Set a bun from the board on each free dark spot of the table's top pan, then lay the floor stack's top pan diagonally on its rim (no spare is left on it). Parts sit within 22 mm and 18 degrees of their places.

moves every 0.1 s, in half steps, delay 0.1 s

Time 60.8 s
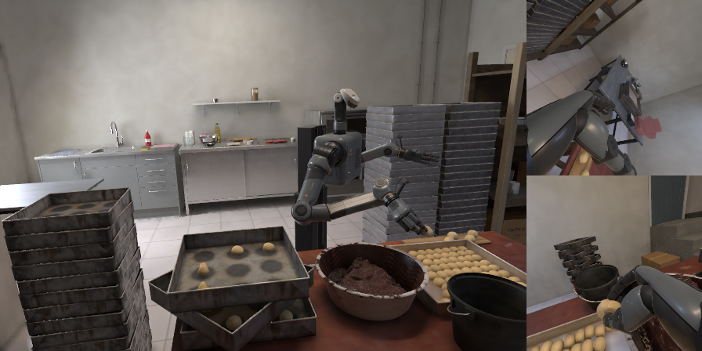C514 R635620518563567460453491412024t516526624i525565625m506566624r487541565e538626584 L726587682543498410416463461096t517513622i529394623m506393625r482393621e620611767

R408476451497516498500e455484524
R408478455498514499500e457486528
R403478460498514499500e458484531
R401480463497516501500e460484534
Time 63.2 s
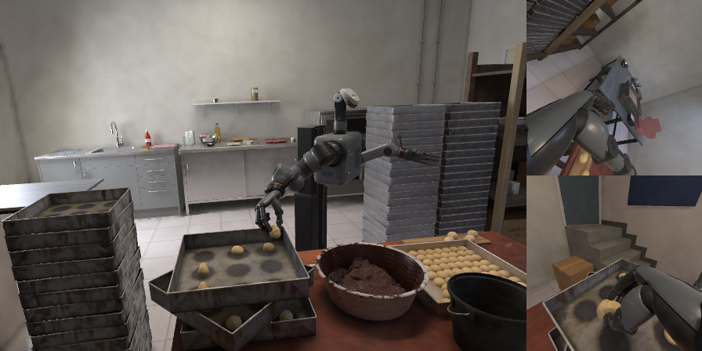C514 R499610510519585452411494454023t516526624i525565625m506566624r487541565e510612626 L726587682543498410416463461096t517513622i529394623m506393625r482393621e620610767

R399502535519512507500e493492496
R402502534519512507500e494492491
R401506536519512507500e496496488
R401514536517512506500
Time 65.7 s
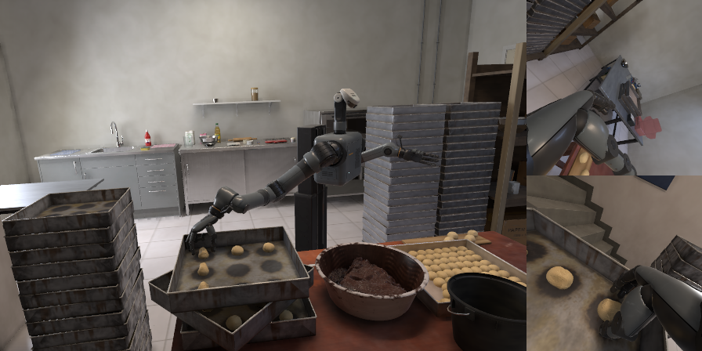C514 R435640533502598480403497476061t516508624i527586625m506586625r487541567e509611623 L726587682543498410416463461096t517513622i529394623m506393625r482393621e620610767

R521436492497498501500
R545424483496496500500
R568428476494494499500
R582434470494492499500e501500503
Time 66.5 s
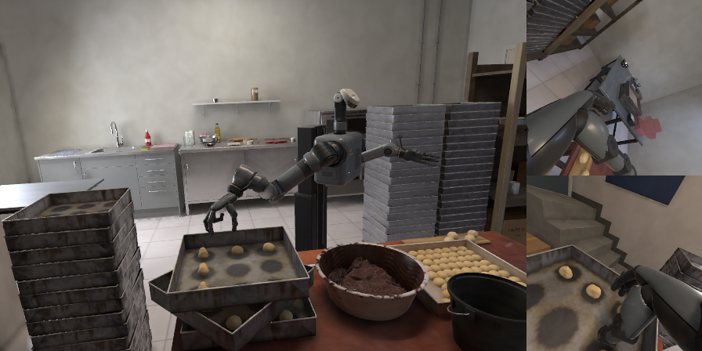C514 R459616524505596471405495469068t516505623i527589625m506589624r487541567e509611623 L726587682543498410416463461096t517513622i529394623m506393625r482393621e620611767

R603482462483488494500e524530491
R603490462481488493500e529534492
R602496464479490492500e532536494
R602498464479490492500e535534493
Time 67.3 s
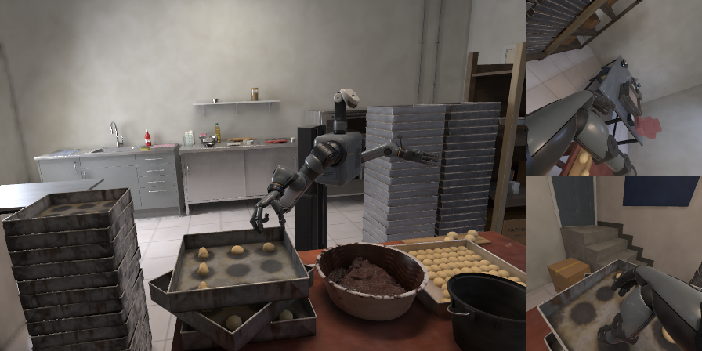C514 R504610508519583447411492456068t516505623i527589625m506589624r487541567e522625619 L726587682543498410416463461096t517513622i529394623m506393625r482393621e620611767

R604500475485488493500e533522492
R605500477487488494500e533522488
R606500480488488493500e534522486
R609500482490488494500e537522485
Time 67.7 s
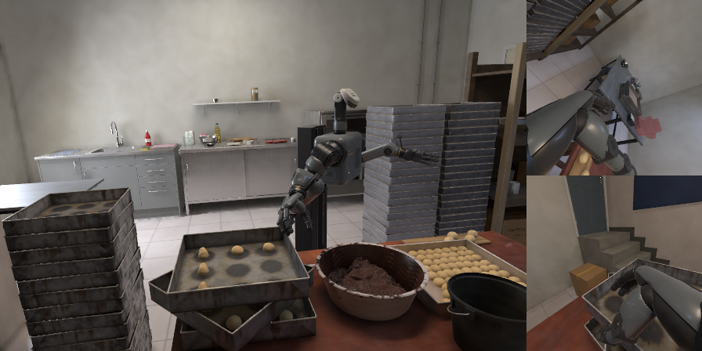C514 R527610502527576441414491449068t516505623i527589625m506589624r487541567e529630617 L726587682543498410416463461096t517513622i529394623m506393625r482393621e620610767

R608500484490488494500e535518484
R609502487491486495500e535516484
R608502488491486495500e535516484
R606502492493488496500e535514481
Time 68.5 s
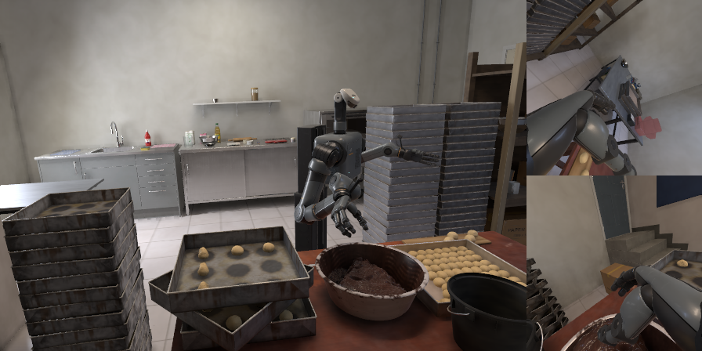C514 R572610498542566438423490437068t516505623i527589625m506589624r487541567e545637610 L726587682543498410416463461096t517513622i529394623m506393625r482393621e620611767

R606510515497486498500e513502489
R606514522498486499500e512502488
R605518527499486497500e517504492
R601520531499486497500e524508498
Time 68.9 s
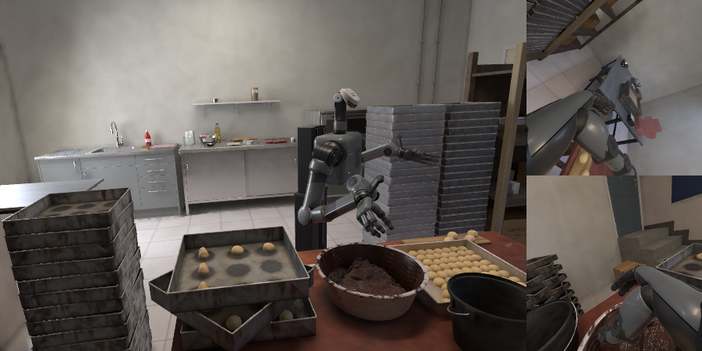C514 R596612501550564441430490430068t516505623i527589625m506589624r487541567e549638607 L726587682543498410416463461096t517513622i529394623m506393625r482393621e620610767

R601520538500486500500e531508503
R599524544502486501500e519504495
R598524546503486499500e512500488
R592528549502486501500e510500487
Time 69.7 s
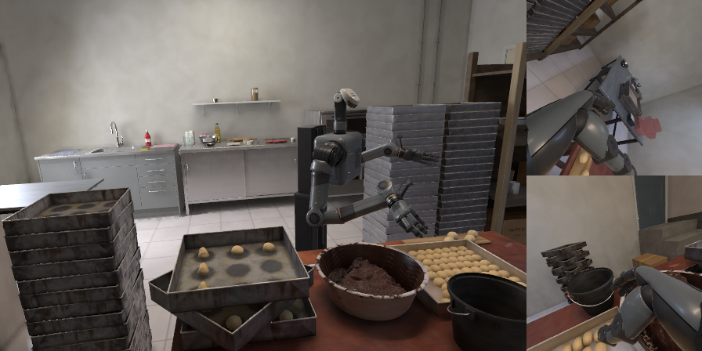C514 R641624522559565452445490417068t516505623i527589625m506589624r487541567e558639605 L726587682543498410416463461096t517513622i529394623m506393625r482393621e620611767

R575534569503488502500e512500491
R572536570502488501500e519502500
R572534574502486501500e520502498
R571536579503486502500e520500486
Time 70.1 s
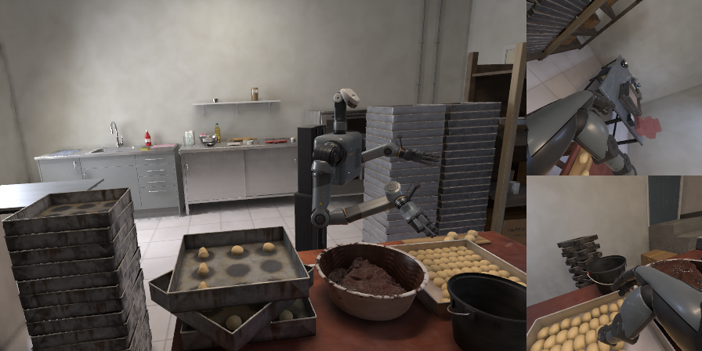C514 R658631537562566459453490413068t516505623i527589625m506589624r487541567e562640604 L726587682543498410416463461096t517513622i529394623m506393625r482393621e620611767

R567536578502488504500e524500491
R566538580502488504500e528498489
R563538581503488502500e529498487
R560538581503488502500e532500494
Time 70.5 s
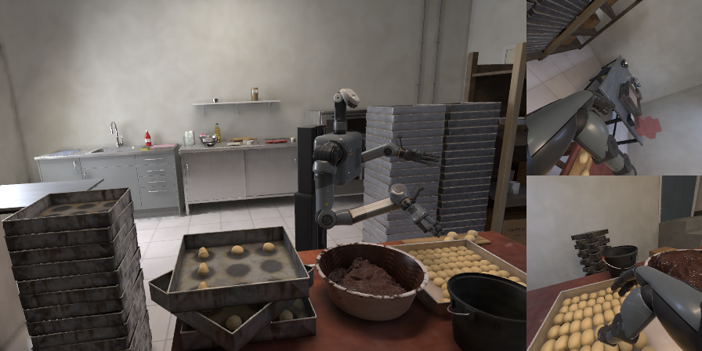C514 R672639555564568465461490409068t516505623i527589625m506589624r487541567e568640602 L726587682543498410416463461096t517513622i529394623m506393625r482393621e620611767

R558538585503486502500e535498489
R559538588502486501500e541492478
R556540585501488503500e547490480
R554540584502488504500e553490483
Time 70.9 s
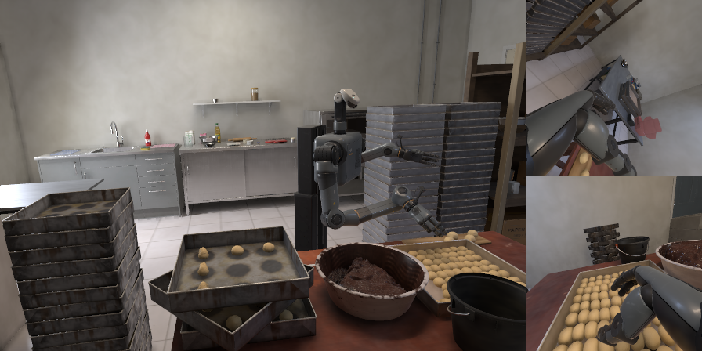C514 R685647574566569471469490405068t516505623i527589625m506589624r487541567e576639599 L726587682543498410416463461096t517513622i529394623m506393625r482393621e620611767

R555540587502488504500e554492500
R551540585502488504500e550494521
R548536583503488502500e545496534
R542532573502490501500e539496533
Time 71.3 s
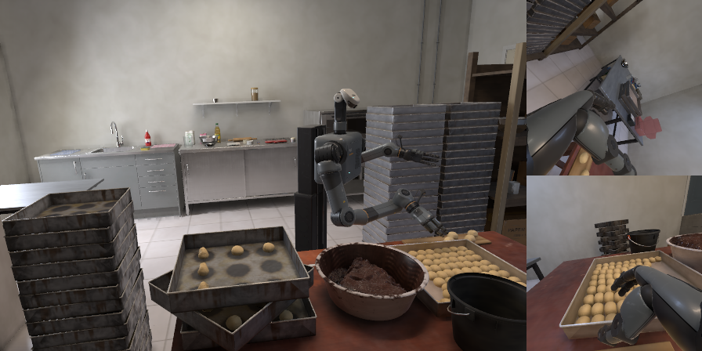C514 R697656592567571477477490403068t516505623i527589625m506589624r487541567e587637600 L726587682543498410416463461096t517513622i529394623m506393625r482393621e620611767

R535526561502492501500e533496530
R525520543502494501500e524496522
R518514532e517496515
R508506517502496501500
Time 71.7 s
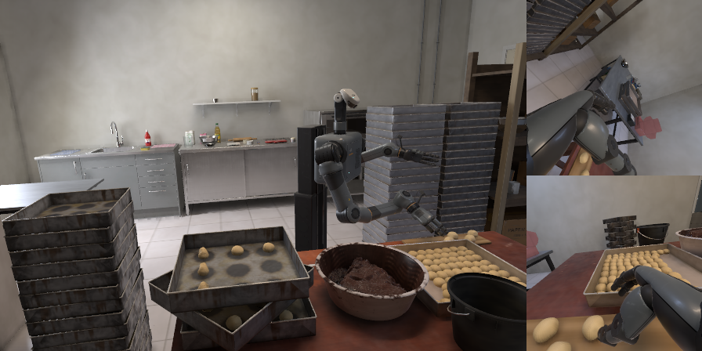C514 R705662606567572481483490402068t516505623i527589625m506589624r487541567e595636606 L726587682543498410416463461096t517513622i529394623m506393625r482393621e620611767

hold
R498500499500500500500
hold
R500500500
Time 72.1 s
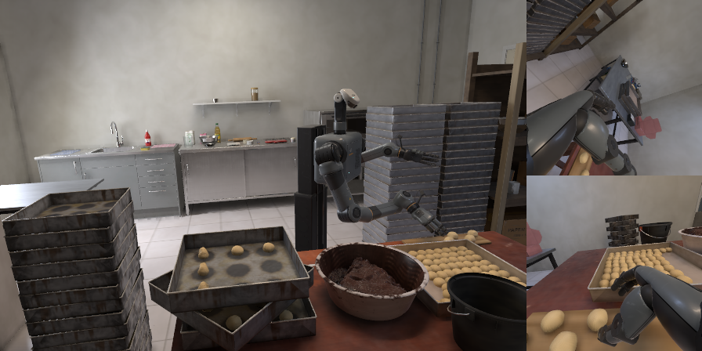C514 R706663608567572482484491402068t516505623i527589625m506589624r487541567e596636607 L726587682543498410416463461096t517513622i529394623m506393625r482393621e620611767

R504502500
R518518497
R531536495502500501500e530486497
R536546494e540482489
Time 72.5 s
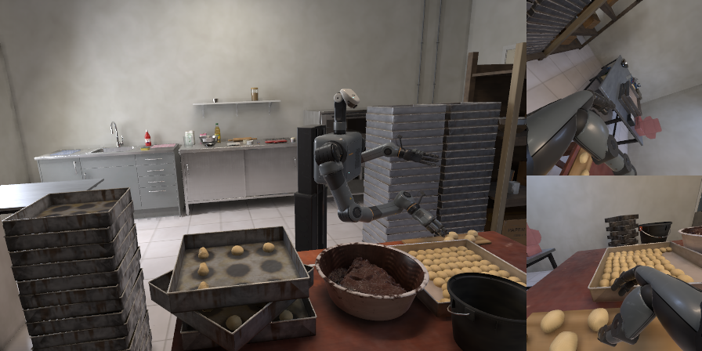C514 R707664608567572482484491402068t516505623i527589625m506589624r487541567e597636608 L726587682543498410416463461096t517513622i529394623m506393625r482393621e620611767

R535544493e539480486
R525536494503500499500e532482487
R515526498e524484487
R505516499e512492491
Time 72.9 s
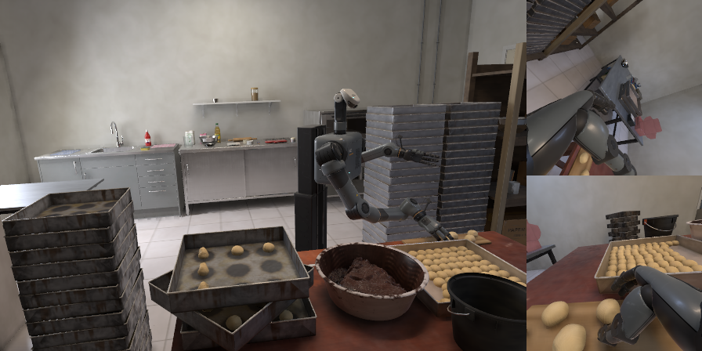C514 R715674607567572483484492402068t516505623i527589625m506589624r487541567e606631606 L726587682543498410416463461096t517513622i529394623m506393625r482393621e620611767

hold
Rt500500501
hold
R500500500t499505500i500497500m500497500
R500494500497498501500t499510500i499491500m500492500
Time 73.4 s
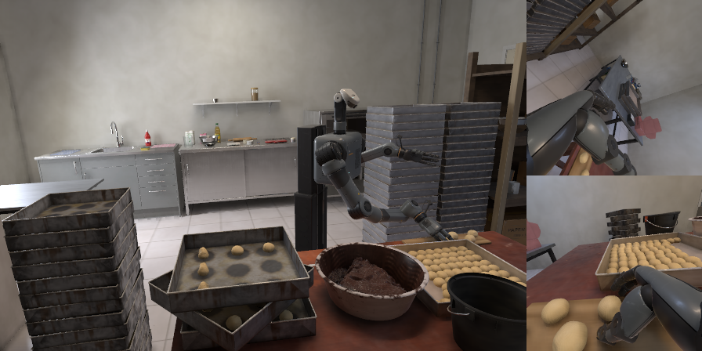C514 R715675606567572483484492402068t518505624i527589625m506589624r487541567e607630604 L726587682543498410416463461096t517513622i529394623m506393625r482393621e620611767

R501488498495496501500t499511500i499488500m500488500
R501490498495496501500t500511500i499488500m500495500
R500496500t500504500i500498500m500498500
R500500500497498501500t501517497i499492499m500492498r500500498
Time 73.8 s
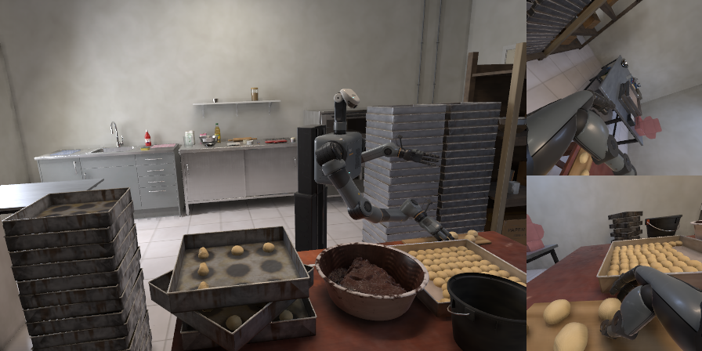C514 R715674606567572483486490402046t517516624i526577625m506579625r487541567e607630603 L726587682543498410416463461096t517513622i529394623m506393625r482393621e620611767

R500502500497498501500t500501500i500497500m500495500r500499500
R500502500497498501500t500501500m500496500
R500502500497498501500t500501500i500499500r500500501
R500502500497496501500t501516497i499493499m500493499r500501498
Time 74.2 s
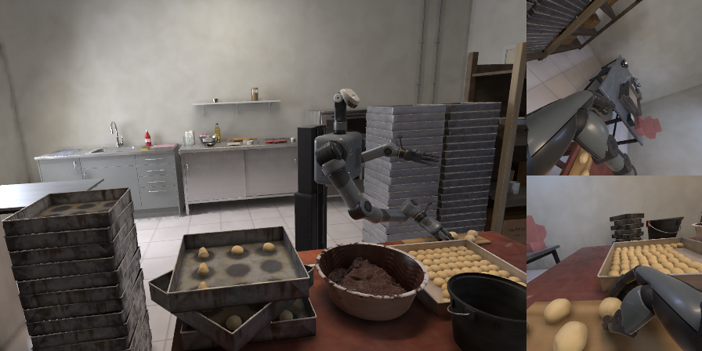C514 R716674606567572482487488402037t517521623i526573625m506575624r487540566e607630603 L726587682543498410416463461096t517513622i529394623m506393625r482393621e620611767

R500502500497496501500t502525493i499488497m500489497r500500497
R500502500497496501500t501520494r500500497
R500502500497496501500t501510498i499493499m500494499r500500497
R500500500496496500500t500502500i500497500m500497500r500500497
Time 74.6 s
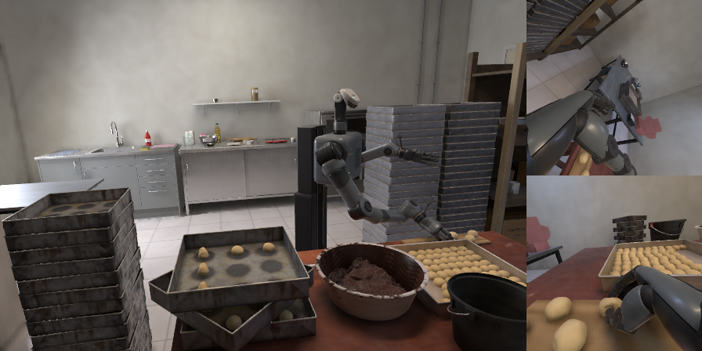C514 R716674606567572483490485402017t518535621i525567623m506570623r487540564e607630603 L726587682543498410416463461096t517513622i529394623m506393625r482393621e620611767

R498500499495496501500t500499501i500498500m500498500r500500497
R500496500t500500501i500498500m500498500r500500497
R500490500503502499500t499500500i500499500m500499500r500501498
R501476498505504499500t499500500
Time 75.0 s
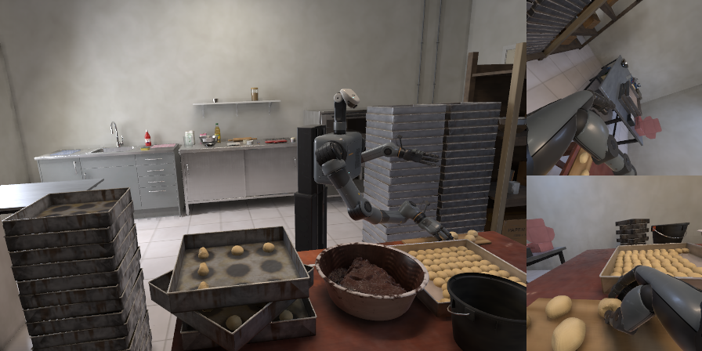C514 R715674606567572482493482402021t518531622i525567624m506570624r487540561e606630602 L726587682543498410416463461096t517513622i529394623m506393625r482393621e620611767

R500464500508508498500r500501501
R500454500508510498500t500501500i500499500r500500502
R500452500508510498500t500501500r500500503
R500468500505506499500t500501500r500499503e505496496
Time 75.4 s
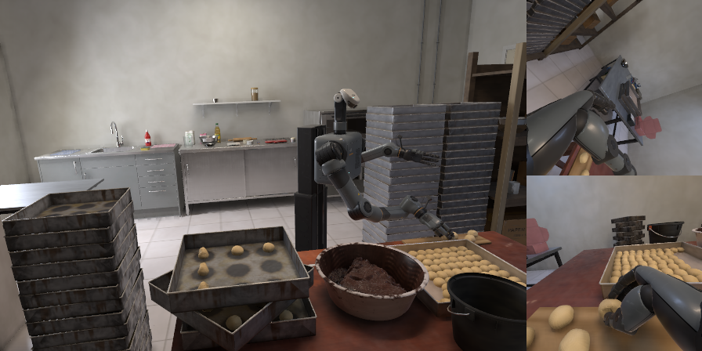C514 R715667606567572483488488402024t516528623i525567624m506570624r487541560e606630602 L726587682543498410416463461096t517513622i529394623m506393625r482393621e620611767

Rr500499503
Rt501501500
Rr500500502
R496498495m500500501
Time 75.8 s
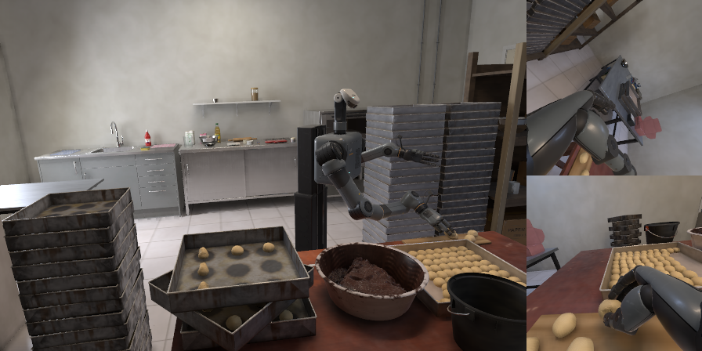C514 R715663606567572483485490402025t516527624i525566624m506570624r487540564e607630602 L726587682543498410416463461096t517513622i529394623m506393625r482393621e620611767

R476490478499502497500t500501500
R452482456499506497500
R433474438499508497500m500499499
R423470430498508496500e427512446
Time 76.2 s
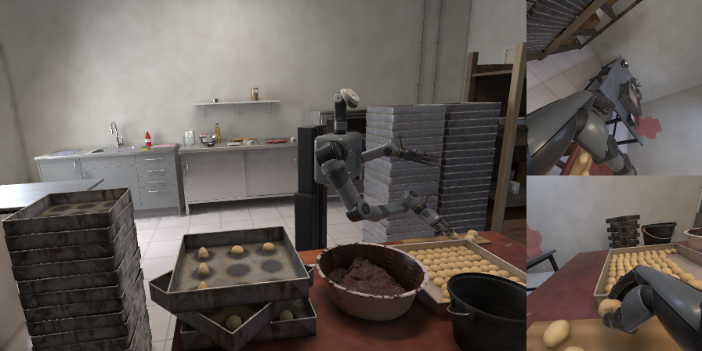C514 R710661602568571481483491402026t517526624i525566624m506570625r487540565e602632598 L726587682543498410416462461096t517513622i529394623m506393625r482393621e620611767

R422470429499508495500r500500501e425506447
R422470429498508496500e423502453
R422470429498510496500e423498458
R422470429498510496500e423494460
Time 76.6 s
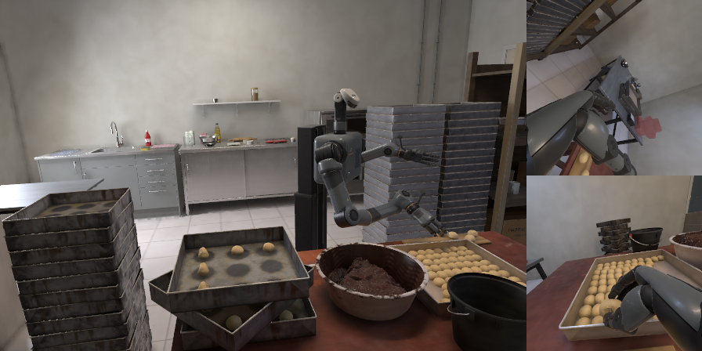C514 R694655586568569477477490403025t517526624i525566624m506570624r487540566e585634587 L726587682543498410416463461096t517513622i529394623m506393625r482393621e620610767

R422470429498510496500e421488464
R420470428498510496500e419482467
R420470428498510496500e418478469
R422470429498508496500e419474472
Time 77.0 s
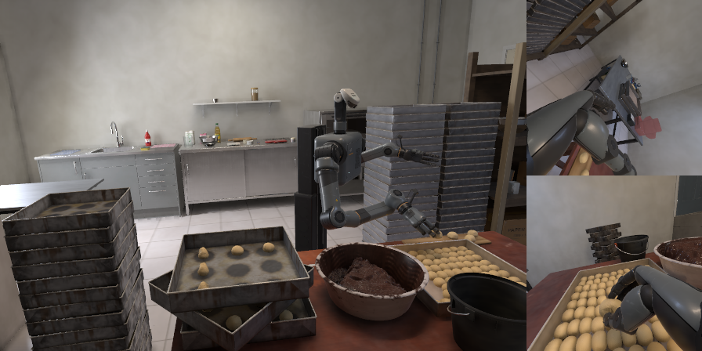C514 R679649572569567472471490405025t517526624i525566624m506570624r487540566e568631579 L726587682543498410416463461096t517513622i529394623m506393625r482393621e620610767

R422470432498510496500e419468476
R421470430498510496500e419462479
R421470430498510496500e419456483
R421470430498510496500e419450486
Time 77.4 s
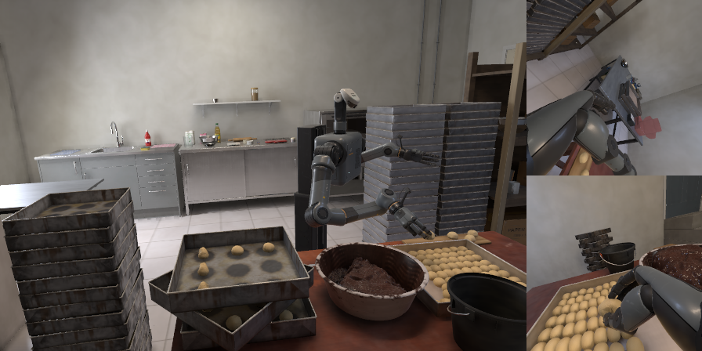C514 R659641555569565467464490407025t517526624i525566624m506570624r487540566e550624573 L726587682543498410416463461096t517513622i529394623m506393625r482393621e620610767

R422470432498510496500e421456503
R421470430497510498500e422468525
R420468432497512498500e426480544
R417470436497512498500e433488555
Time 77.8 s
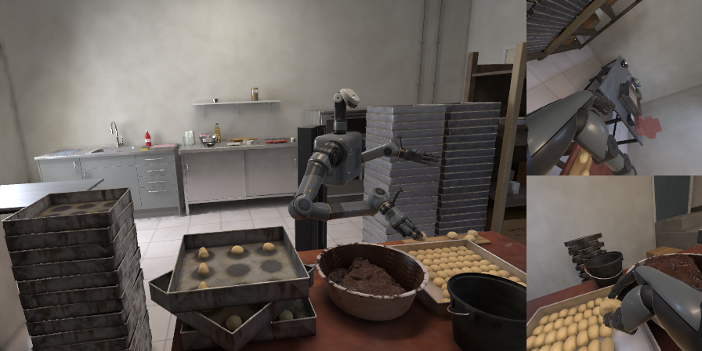C514 R642635539568562461458490410025t517526624i525566624m506570624r487540566e532615574 L726587682543498410416463461096t517513622i529394623m506393625r482393621e620611767

R414472438497512498500e437484558
R412472441498512499500e439470547
R407472445500514500500e440458541
R404474451500514500500e442454545
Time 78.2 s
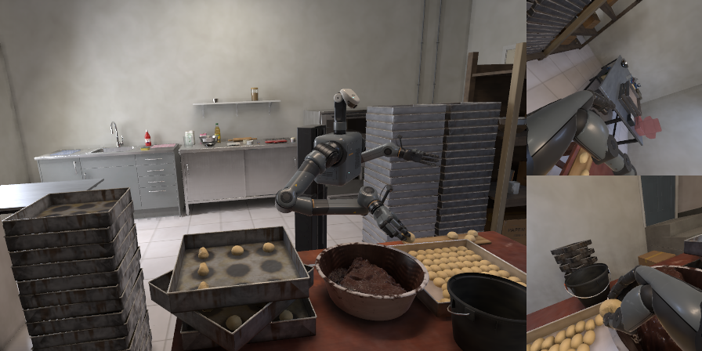C514 R626629527566561456452490413025t517527624i525566624m506570624r487540566e518609585 L726587682543498410416463461096t517513622i529394623m506393625r482393621e620611767

R403476460499512502500e447456552
R401476463499512502500
R398478468501512503500e467486578
R396480474502512504500e475494583
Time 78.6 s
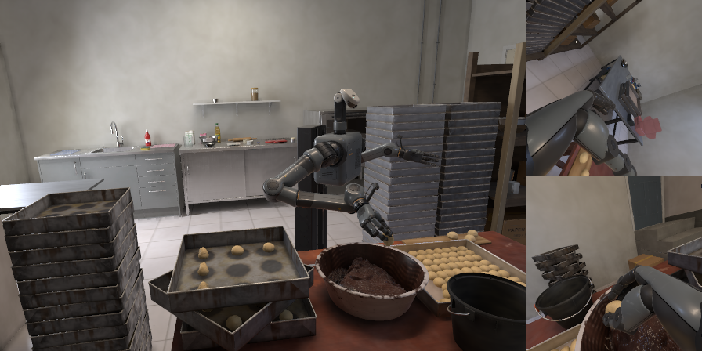C514 R602623516561562450443490418025t517527624i525566624m506570624r487540566e506600596 L726587682543498410416463461096t517513622i529394623m506393625r482393621e620611767

R394480478502512504500e484498584
R394480478502512504500e493506580
R394484475502512504500e506520574
R395486473503512507500t500494500i501506501m500503501r500500501e516530562
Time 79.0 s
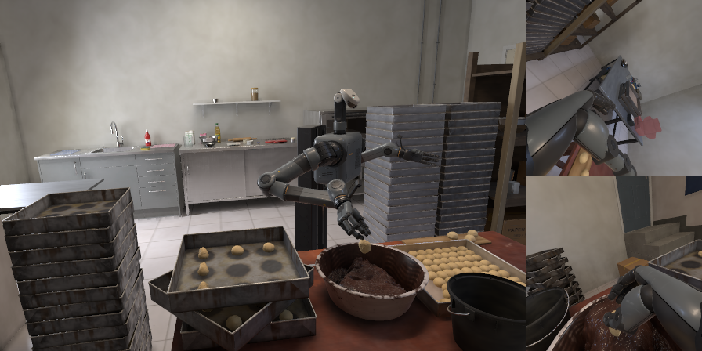C514 R579619510555565447437491423024t517527624i525566624m506570624r487540566e501599614 L726587682543498410416463461096t517513622i529394623m506393625r482393621e620611767

R396486474505510508500e520532547
R435492484m500502500e515522525
Ri500502500
R501500498500502500500
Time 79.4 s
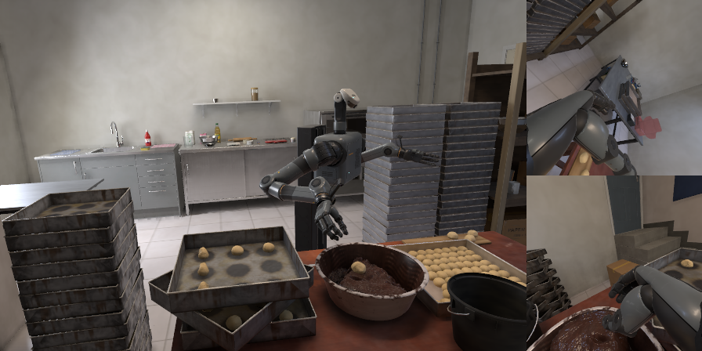C514 R559616505549568446433491426034t517522624i526571625m506572625r487540567e504604624 L726587682543498410416463461096t517513622i529394623m506393625r482393621e620611767

hold
hold
R504516509500490500500e507508519
R508534517502480501500t500494500i501506500m500506500e512512533
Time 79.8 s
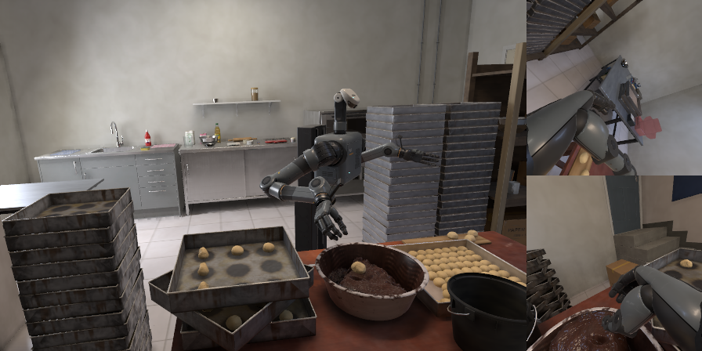C514 R559616505549568446433491427034t517522624i526572625m506572624r487540567e505605624 L726587682543498410416463461096t517513622i529394623m506393625r482393621e620611767

R510546522501474503500t500489500i501511500m500511500
R513552524502470504500t500490500m500510500
R513552524502470504500
R511548523501472503500
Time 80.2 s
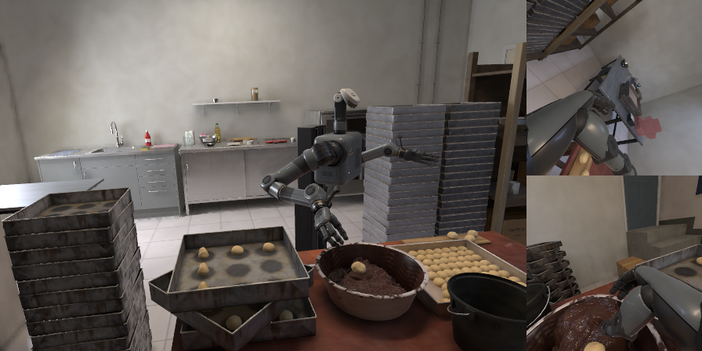C514 R562626510557570457447491416053t517513624i527582625m506582625r487540567e505604631 L726587682543498410416463461096t517513622i529394623m506393625r482393621e620610767

R509540520502478501500
R508530517502482501500
R507524511502486501500
R503516507502492501500
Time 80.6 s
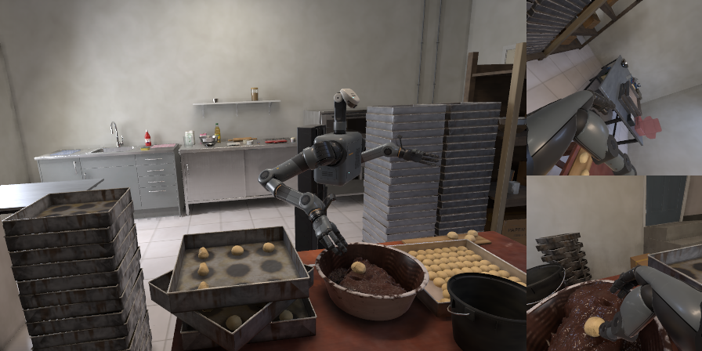C514 R564635515562571468463491407056t517511624i527583625m506583624r487540567e503598633 L726587682543498410416463461096t517513622i529394623m506393625r482393621e620610767

R501508503500496500500
hold
hold
R521516492
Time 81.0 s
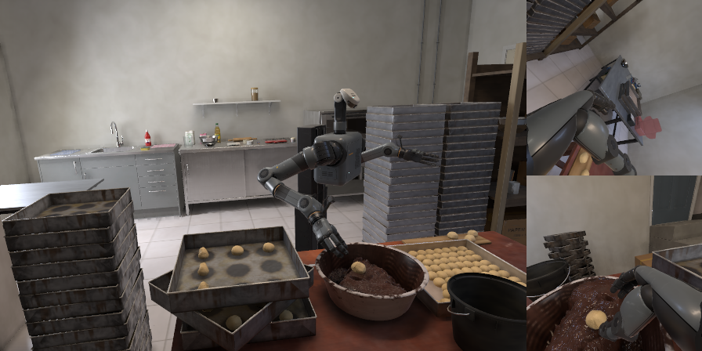C514 R565637516563572471467491406056t517511624i527583625m506583624r487540567e502597633 L726587682543498410416463461096t517513622i529394623m506393625r482393621e620610767

R541532483
R546540479
R538540481501500503500e521542473
R526534488e515528479
